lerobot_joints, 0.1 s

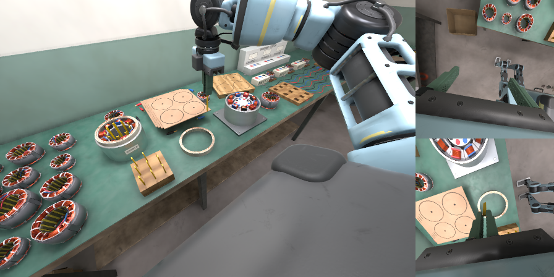R joints 145 48 -104 88 -74 95 135, 554 -308 219, 0 1 -100, -99 11 0, 8. L joints 53 127 14 104 137 -114 21, 279 432 434, 0 0 -100, 0 -100 0, 110. Torso joints 365. Base. Head -36 48. Camera 192 -46 465, 54 -39 -74, -59 -81 0
{"right_j1.pos": 144.7, "right_j2.pos": 47.7, "right_j3.pos": -104.1, "right_j4.pos": 87.8, "right_j5.pos": -73.5, "right_j6.pos": 94.5, "right_j7.pos": 135.4, "right_grip.pos": 7, "left_j1.pos": 53.1, "left_j2.pos": 127.2, "left_j3.pos": 13.8, "left_j4.pos": 104.1, "left_j5.pos": 137.4, "left_j6.pos": -113.6, "left_j7.pos": 21.4, "left_grip.pos": 100, "t1.pos": 365.3, "forward.pos": 0.0, "left.pos": 0.0, "turn_left.pos": 0.0, "pan.pos": -36.0, "tilt.pos": 48.0}

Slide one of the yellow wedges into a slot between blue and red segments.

{"right_j1.pos": 144.5, "right_j2.pos": 52.3, "right_j3.pos": -104.3, "right_j4.pos": 83.7, "right_j5.pos": -75.7, "right_j6.pos": 96.9, "right_j7.pos": 128.5, "right_grip.pos": 6, "left_j1.pos": 53.1, "left_j2.pos": 127.2, "left_j3.pos": 13.8, "left_j4.pos": 104.1, "left_j5.pos": 137.4, "left_j6.pos": -113.6, "left_j7.pos": 21.4, "left_grip.pos": 100, "t1.pos": 365.3, "forward.pos": 0.0, "left.pos": -0.1, "turn_left.pos": 0.0, "pan.pos": -36.0, "tilt.pos": 48.0}
